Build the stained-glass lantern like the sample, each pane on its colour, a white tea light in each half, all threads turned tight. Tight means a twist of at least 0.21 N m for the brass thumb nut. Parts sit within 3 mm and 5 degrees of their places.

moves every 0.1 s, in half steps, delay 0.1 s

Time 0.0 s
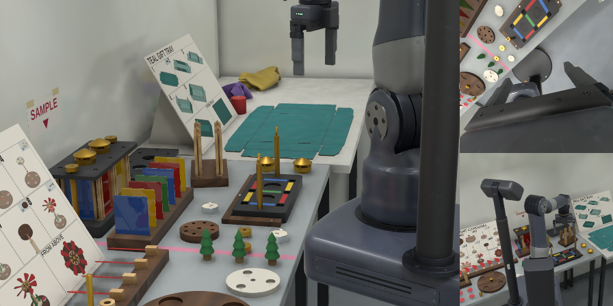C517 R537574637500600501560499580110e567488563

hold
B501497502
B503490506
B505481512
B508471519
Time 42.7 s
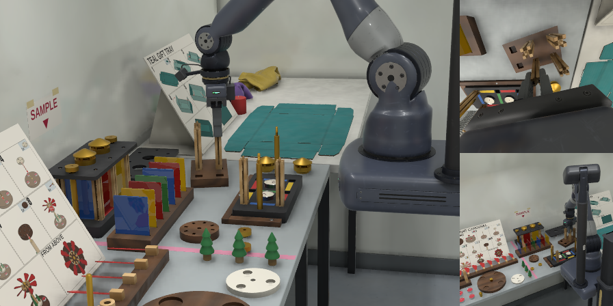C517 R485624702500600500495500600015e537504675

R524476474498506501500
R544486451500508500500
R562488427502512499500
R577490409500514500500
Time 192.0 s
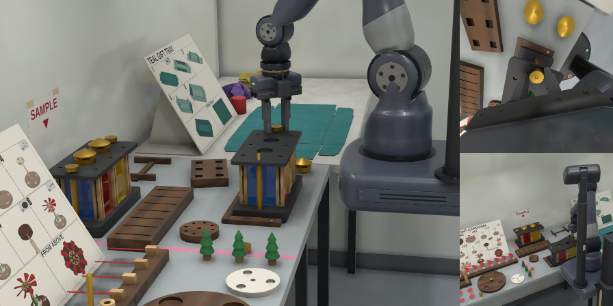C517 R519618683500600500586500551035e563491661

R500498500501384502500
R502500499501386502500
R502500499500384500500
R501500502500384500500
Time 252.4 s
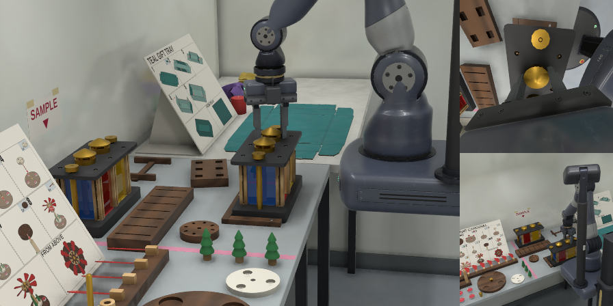C517 R515618667500600501599500515046e563490656

R500500500500500500514
hold
hold
hold
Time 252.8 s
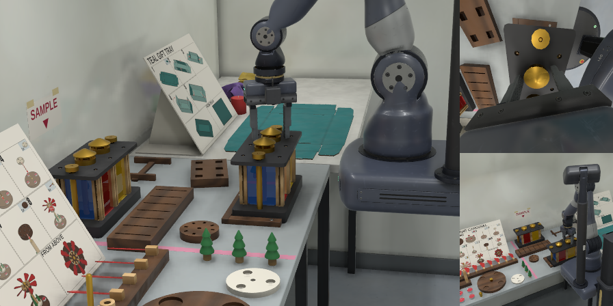C517 R515618667500600501599500515060e563490656

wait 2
R501486502
R501470502
R503444501
R502422499500500500539
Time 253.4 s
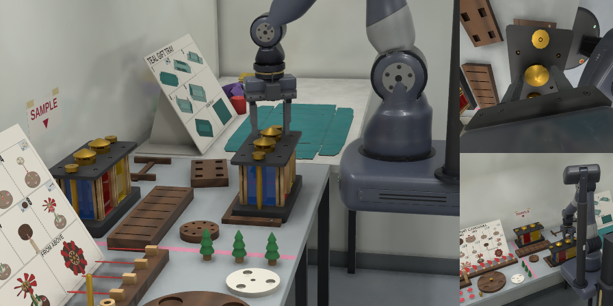C517 R515615667500600501599500515060e566490655

R506406498
R508396499500500500540
R508400499499500498539
R506414500
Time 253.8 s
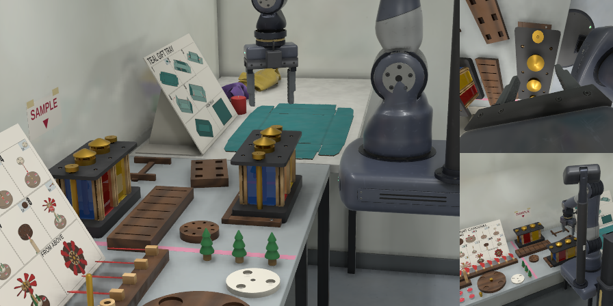C517 R516595667499600501599500515080e584488651

R504436500
R503460501
R500484500500500500500
R500496500
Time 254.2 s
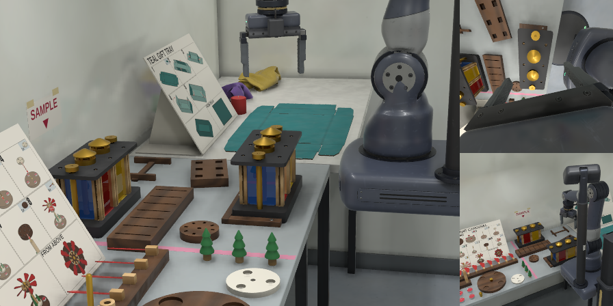C517 R517581666500600501599500515110e593489649

hold
hold
hold
R501500502
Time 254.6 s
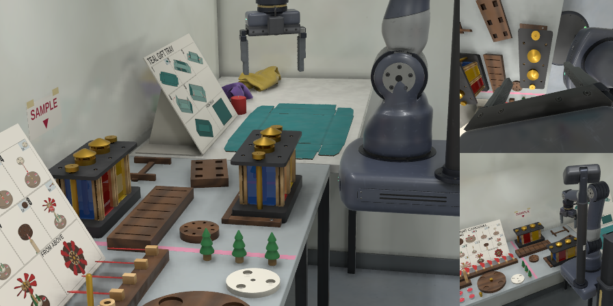C517 R517580666500600501599500515110e593489649

hold
R501500502
hold
hold
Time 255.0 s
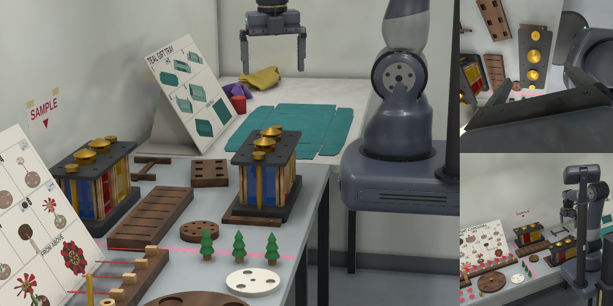C517 R517580666500600501599500515110e593489649

done
